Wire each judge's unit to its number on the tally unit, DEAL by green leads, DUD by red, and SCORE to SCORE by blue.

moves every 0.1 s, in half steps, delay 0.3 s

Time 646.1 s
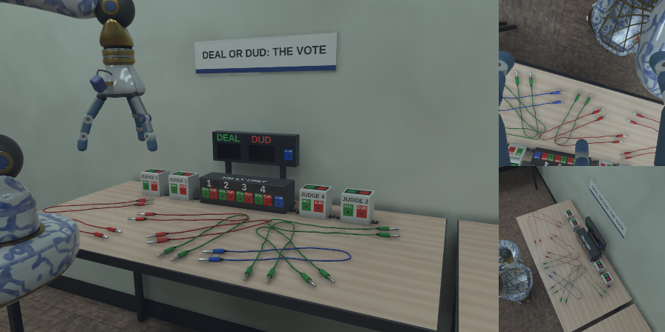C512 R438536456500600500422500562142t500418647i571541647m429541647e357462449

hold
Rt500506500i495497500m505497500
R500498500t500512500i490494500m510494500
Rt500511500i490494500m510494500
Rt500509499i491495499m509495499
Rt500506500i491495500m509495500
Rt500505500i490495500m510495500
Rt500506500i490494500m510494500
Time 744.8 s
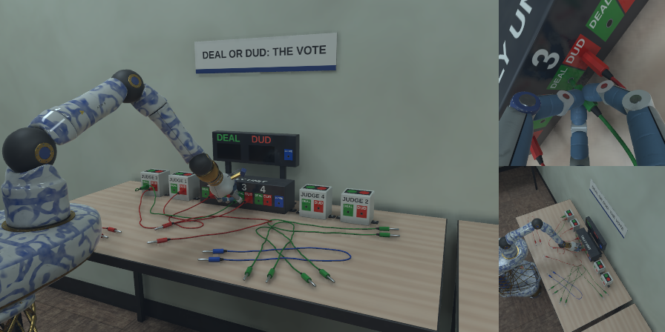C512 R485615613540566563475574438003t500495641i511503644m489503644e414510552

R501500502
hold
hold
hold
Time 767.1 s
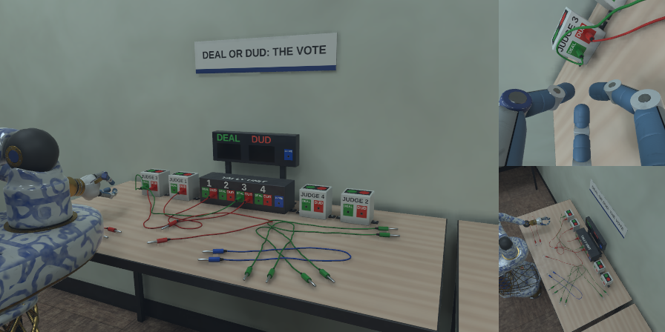C512 R370606623543526587489597477014t500484644i513508644m488507644e298545518

B501456499
B501451499
B501447500
B500442500
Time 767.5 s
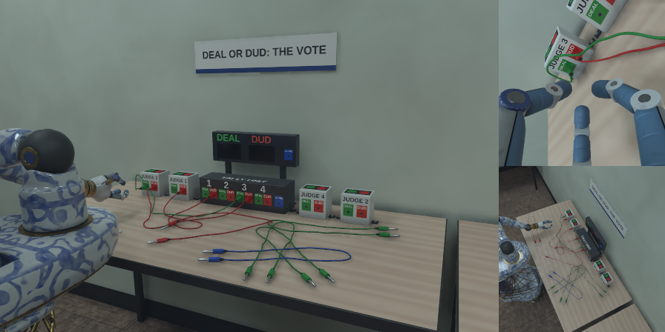C512 R385606616543526587489597477026t500479647i518510647m482510647e312545511

B500439500
B500436500
B501434500
B501432499
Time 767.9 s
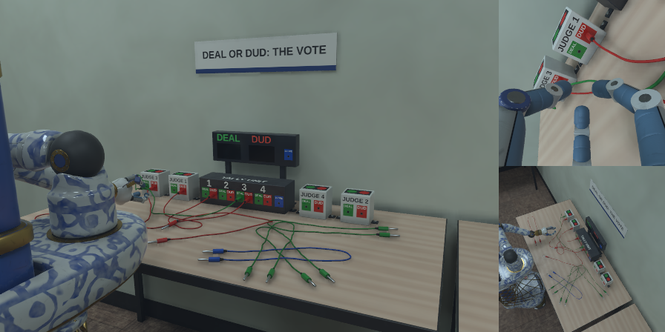C512 R404606607543526587489597477026t500479647i518510647m482510647e328545504

B501432499
B500433499
B500433500
B501435500
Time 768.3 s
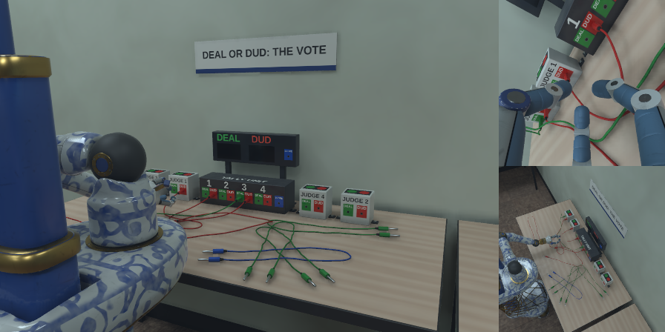C512 R434606593543526587488597477026t500479647i518510647m482510647e361545488

B501437500
B500440499
B500445500
B501449500
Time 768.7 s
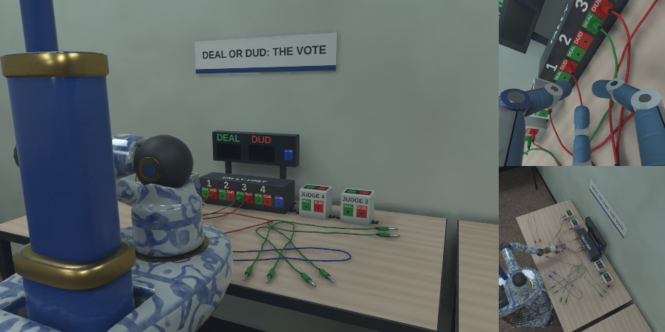C512 R460606581543526587488597477026t500479647i518510647m482510647e386545476

B501454500
B500460499
B500467500
B500473500
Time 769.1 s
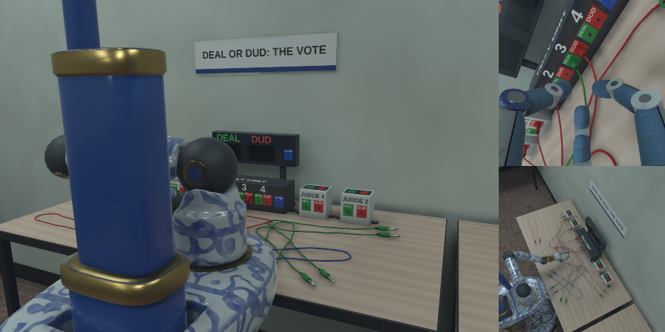C512 R478606572543526586488597477026t500479647i518510647m482510647e402545468

B500479500
B500487500
B500494500
hold
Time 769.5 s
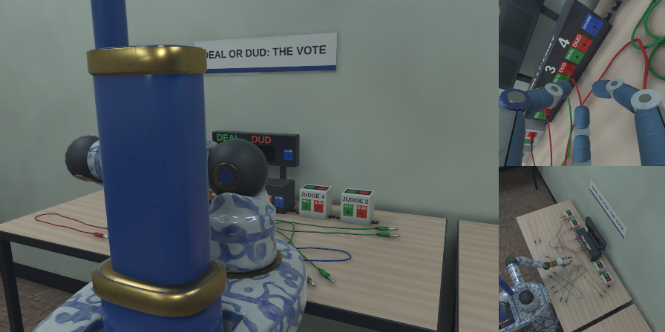C512 R491606565543526586488597477026t500479647i518510647m482510647e418545461

hold
R527500496497508502500
R556500490493518505500
R583498486489528508500
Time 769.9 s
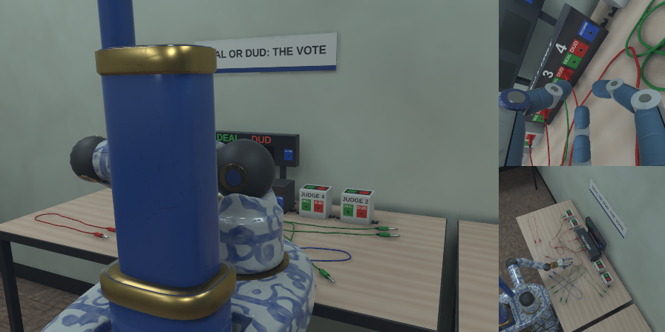C512 R492606564543526586488597477026t500479647i518510647m482510647e419545460

R598498483485536510500
R605498483485544513500
R608498483483548514500
R606498484483548517500
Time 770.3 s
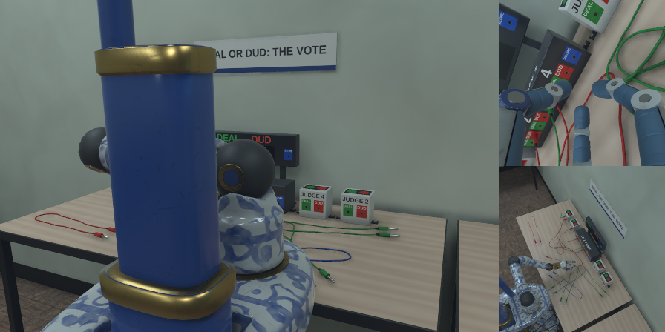C512 R506606562555533577480594473026t500479647i518510647m482510647e422542465

R606496484485550520500
R606496484488552521500e557502565
R606498484490552521500e567510568
R606498484492552523500e582506572
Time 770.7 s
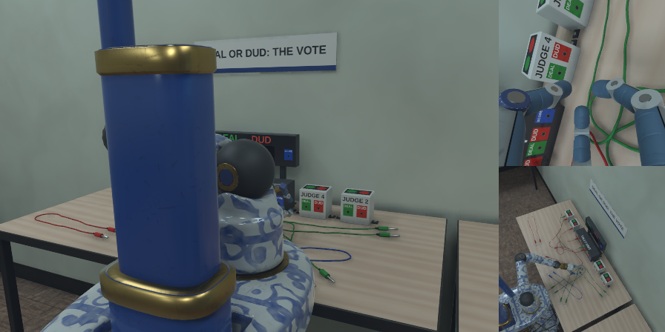C512 R530606558572549549460587473026t500479647i518510647m482510647e430536478

R608498483494550523500e592502570
R611498481496548522500e605500566
R611500481499546523500e618498561
R611506481500542522500e624504552
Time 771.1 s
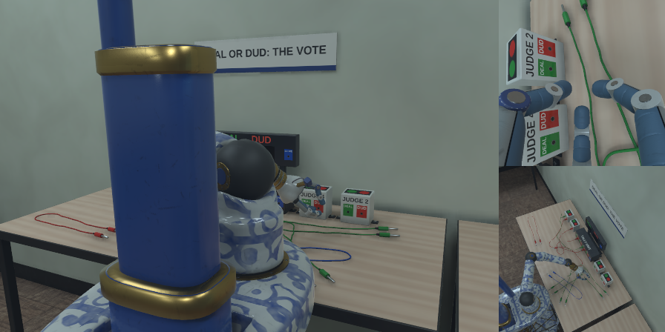C512 R553606554576563516438577487026t500479647i518510647m482510647e445537493

R607516482501538519500
R580530486501524512500
R554540489502512506500
R525528494
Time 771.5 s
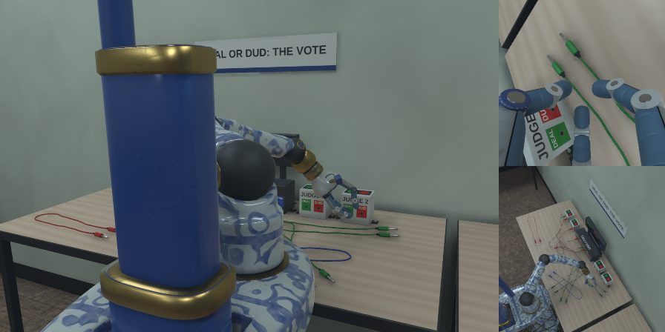C512 R579608549564576489425565512026t500479647i518510647m482510647e477538508

hold
R498500501
hold
R504502499
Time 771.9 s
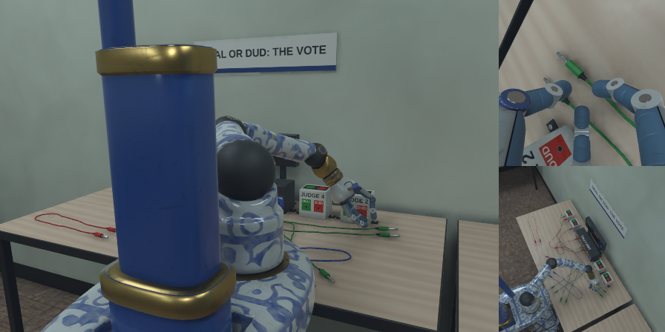C512 R587614547561578486424563517026t500479647i518510647m482510647e486541510

R523516494
R543530492502502499500
R551536489502504499500
R545534491
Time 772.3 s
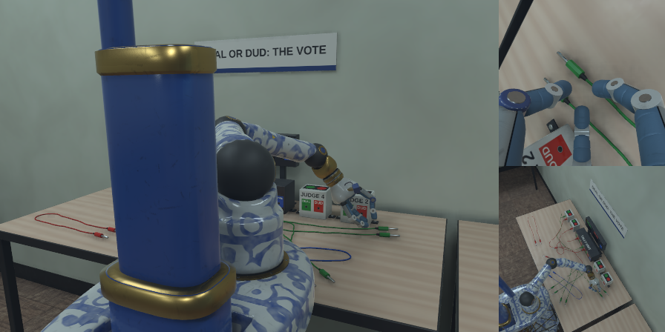C512 R587615547561578486424563517026t500479647i518510647m482510647e486541510

R530528494e527526501
R517520496500500500500
R508512497
R503512498t500503500i499501501m501500501
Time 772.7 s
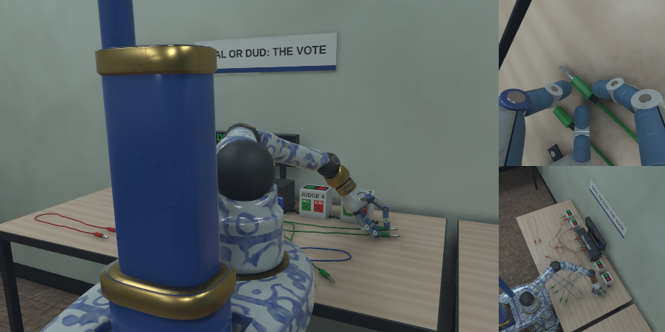C512 R597622545561578485425563519026t500479647i518510647m482510647e495546511

Rt500503499i498501500m502501500
R502510499t500507497i494499498m506499498
Rt500509496i490497496m510497496
R500508500t500509496i490498496m510497496
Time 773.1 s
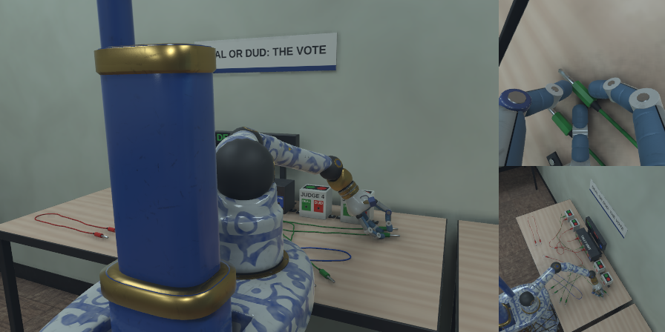C512 R598624545561578486425563519020t500481647i516506645m484506645e497549511

Rt500506498
hold
hold
hold
R500504500
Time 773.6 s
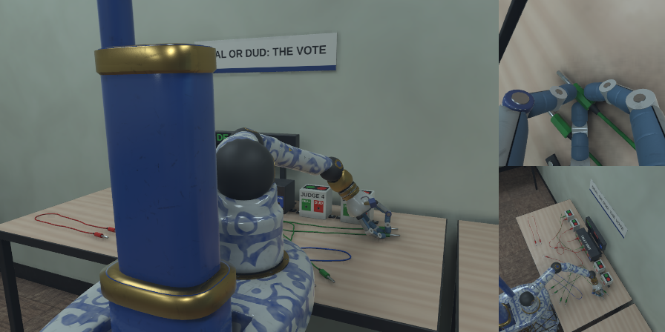C512 R599624545561578486425563519012t500485645i513504643m488504643e497549511

R499496498
R499484498
R498466501
R500456500t500502499i492497496m509498496
R499470498t500501499
hold
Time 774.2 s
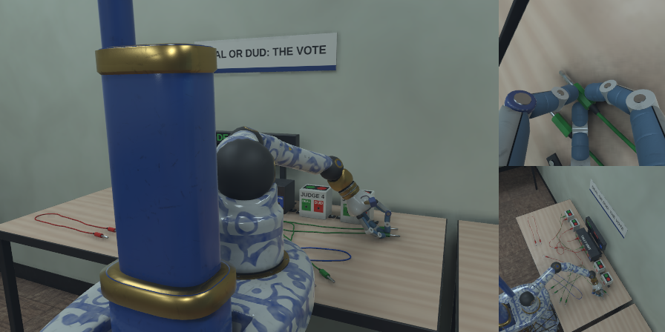C512 R599622545561578486425563519010t500488644i513505644m487505644e496546511

hold
Rt500501500i491498496
R500496500i490498496m510498496
R500476500500496500500t500502499i489498495m510498495
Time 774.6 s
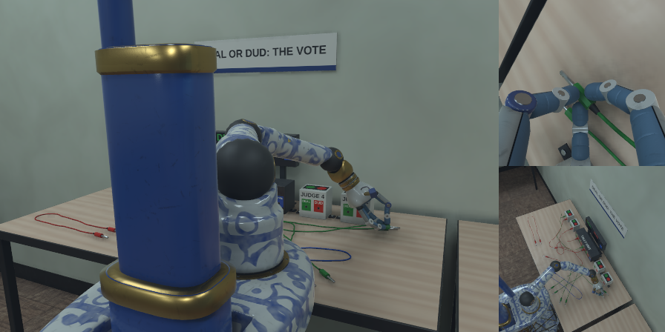C512 R598617545561578486424563519010t500488643i513505644m488505644e496544511

R494456502500490500500m511498495e479472498
R476454504499470498500e455444492
R459464507499448496500e445410485
R449478504499434496500t500501500e469372470
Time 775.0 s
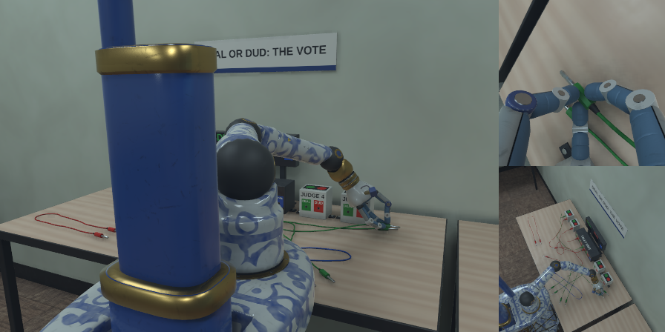C512 R598614545562578487424563517010t500488644i513505644m488505644e494540511

R448492502499430496500e528340453
R447500505498426497500i489498495
R445496512500424497500e617366426
R445496516503424498500e616406429
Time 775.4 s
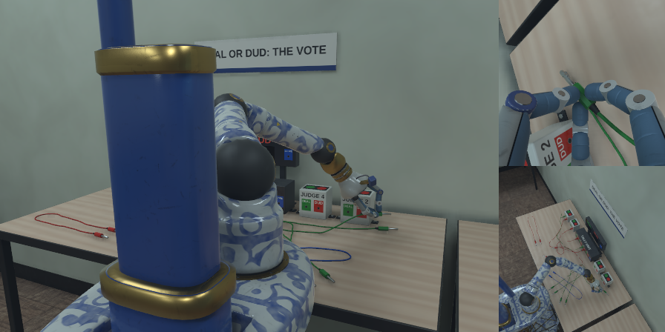C512 R590607546564576512425565486009t500489643i513505644m488505644e490514504

R446500521506424498500i488498495m512498494e604444442
R459514529504430499500e591482463
R475530534503438500500e577514488
R499540537501462502500i488498494e548536513
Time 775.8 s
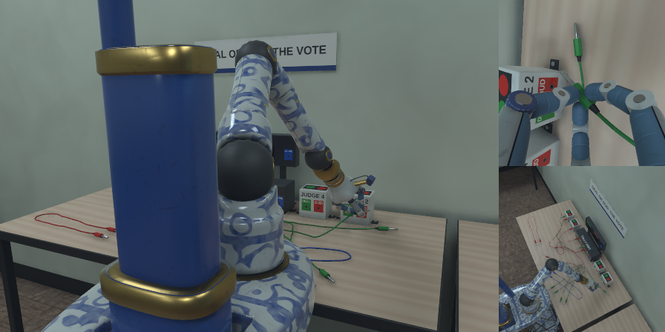C512 R577607550550574545446567450009t500489644i513505644m488505644e511493491

R514540534501486502500t500500501e523544526
R514526520m512499494
R508510504
Rt500500499
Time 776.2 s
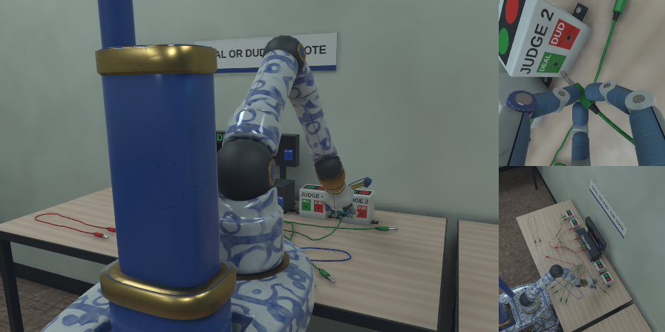C512 R572613558531573561468569435009t500489644i512505644m488505644e521499492

R503502498
Ri487499494
R502500499
R502500499m513499494
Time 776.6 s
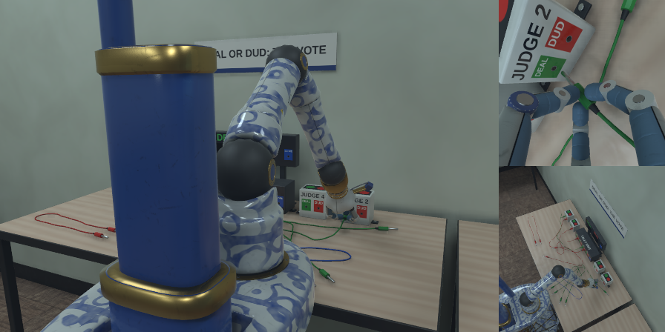C512 R573615560531572562468569435009t500489644i512505644m488505644e522500493

Rt500500501
Rt500499501
R502498499
Ri487498493
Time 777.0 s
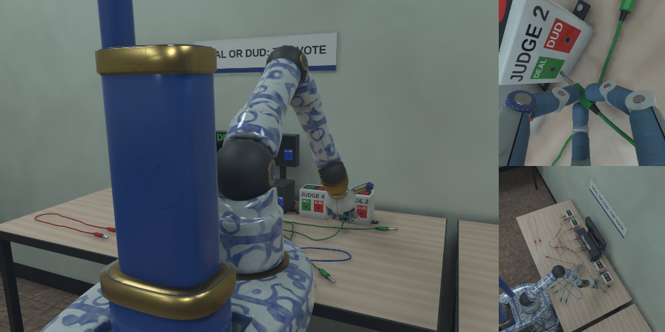C512 R574615560531572562468569435009t500488643i512505644m488505644e522500493

hold
hold
R495500513497502492500
R492500523494502485500
